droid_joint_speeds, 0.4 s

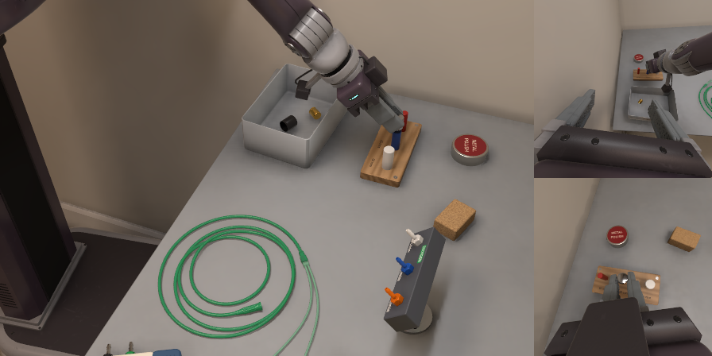R joints -24 88 8 49 66 -10 -55, 660 38 82, 64 11 -76, 17 -99 0, 18. L joints -2 11 55 123 0 -60 163, 418 178 275, 78 -2 -63, -21 -95 -22, 94. Torso joints 875. Camera 693 -868 843, -19 68 -71, 97 23 -4

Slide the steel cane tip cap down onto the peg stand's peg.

[0.00, 0.13, -0.11, -0.04, 0.07, 0.01, -0.07, 1.00, 0.00, 0.00, 0.00, 0.00, 0.00, 0.00, 0.00, 0.00, 0.000]
